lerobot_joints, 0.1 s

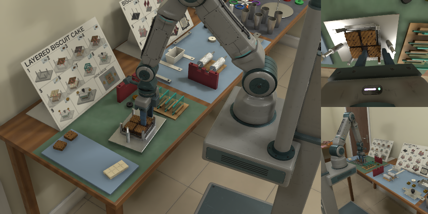R joints -13 34 1 128 4 17 11, 437 104 853, 0 3 -100, -1 -100 -3, 45. Torso joints 555. Base. Camera -145 1244 1982, 32 -70 -64, -91 -42 1
{"j1.pos": -13.4, "j2.pos": 34.2, "j3.pos": 1.1, "j4.pos": 128.0, "j5.pos": 3.8, "j6.pos": 17.2, "j7.pos": 11.4, "grip.pos": 41, "t1.pos": 554.7, "forward.pos": 0.0, "left.pos": 0.0, "turn_left.pos": 0.0}

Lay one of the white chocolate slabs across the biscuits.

{"j1.pos": -5.2, "j2.pos": 34.1, "j3.pos": 7.5, "j4.pos": 128.6, "j5.pos": 6.2, "j6.pos": 16.5, "j7.pos": 6.7, "grip.pos": 41, "t1.pos": 554.7, "forward.pos": 0.1, "left.pos": 0.0, "turn_left.pos": 0.0}
